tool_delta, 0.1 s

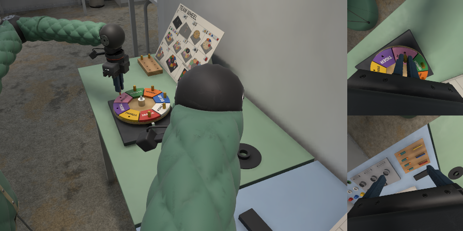R 43 419 316, 0 100 0, -15 0 99, 110. L -216 607 990, 0 100 0, 41 0 91, 11. Base. Camera 706, 0 60 80, 100 1 0

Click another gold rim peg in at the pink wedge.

R500500500 L499500504500500500489 B500500500
